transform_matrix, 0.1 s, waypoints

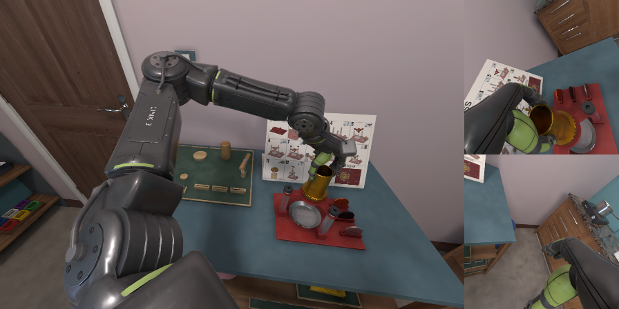R 423 -296 251, 0 0 -100, 100 0 0, 96, tips 15 -12 123, 21 106 124, 4 106 125, -13 107 122, -28 104 102. L 502 185 222, 0 1 -100, -94 34 0, 49, tips 16 -15 124, 24 -78 126, 7 -79 125, -10 -41 57, -22 -42 52. Base. Head 51 38. Camera 77 66 574, 50 61 -62, 77 -63 0
right matrix: 0.000 1.000 -0.002 0.423 1.000 0.000 0.002 -0.296 0.002 -0.002 -1.000 0.251; gripper: 0.096; thumb: 0.015 -0.012 0.123; index: 0.021 0.106 0.124; middle: 0.004 0.106 0.125; ring: -0.013 0.107 0.122; little: -0.028 0.104 0.102
left matrix: -0.338 -0.941 -0.001 0.502 -0.941 0.338 0.008 0.185 -0.007 0.004 -1.000 0.222; gripper: 0.049; thumb: 0.016 -0.015 0.124; index: 0.024 -0.078 0.126; middle: 0.007 -0.079 0.125; ring: -0.010 -0.041 0.057; little: -0.022 -0.042 0.052
base: 0.000 0.000 0.000
head: 0.886 0.665

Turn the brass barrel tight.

right matrix: 0.000 1.000 -0.001 0.423 1.000 0.000 0.001 -0.296 0.001 -0.001 -1.000 0.251
left matrix: -0.828 -0.561 0.000 0.503 -0.561 0.828 0.008 0.186 -0.005 0.006 -1.000 0.222; gripper: 0.035; thumb: 0.017 -0.037 0.120; index: 0.023 -0.067 0.124; middle: 0.006 -0.069 0.123; little: -0.021 -0.041 0.052
base: 0.000 0.000 0.001
head: 0.879 0.665
